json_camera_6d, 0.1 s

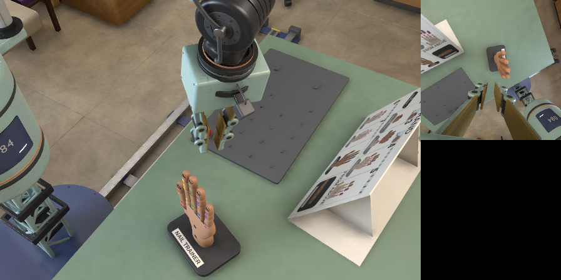R 1 -1 875, -10 51 85, -95 20 -23, 22. Base. Camera 968, -5 -63 -78
{"arm": {"position": [0.001, -0.001, 0.875], "rotation": [0.288, 0.836, -0.467, -0.953, 0.201, -0.228], "gripper": 0.022}, "base": [0.000, 0.000, 0.000]}

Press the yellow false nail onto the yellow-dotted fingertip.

{"arm": {"position": [0.013, -0.037, 0.917], "rotation": [0.181, 0.820, -0.544, -0.980, 0.105, -0.168], "gripper": 0.022}, "base": [0.000, 0.000, 0.000]}
